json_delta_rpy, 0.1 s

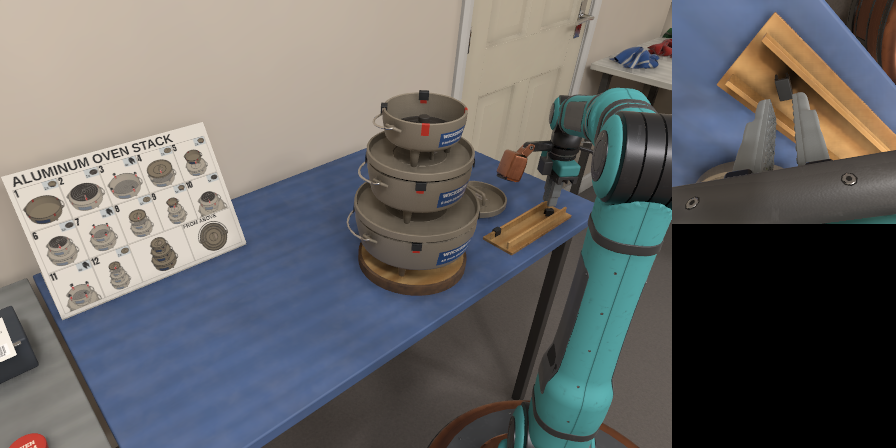R 181 -541 56, 0 0 -100, -52 86 0, 16. Camera 154 708 762, 37 -74 -57, -90 -44 -1

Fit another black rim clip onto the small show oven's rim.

{"arm": {"position": {"x": 0.0, "y": 0.1, "z": -5.5}, "rotation": {"roll": -0.2, "pitch": 0.3, "yaw": 0.3}}}
